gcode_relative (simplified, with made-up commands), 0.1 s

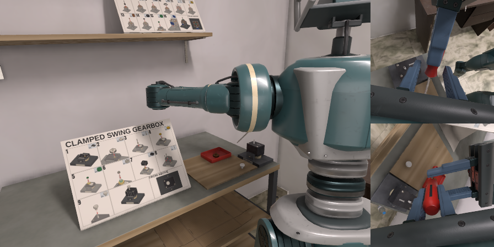R 413 76 222, 0 70 -71, 0 71 70, 22. L 410 102 210, 1 -70 -71, -100 -1 0, 42. Base. Camera -549 346 530, 95 6 -30, 5 -100 -6

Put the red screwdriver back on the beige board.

T1 G91 G1 X0.0 Y0.0 Z0.0 A0.0 B0.0 C0.0 S0.0
T2 G91 G1 X-0.1 Y-0.6 Z-0.6
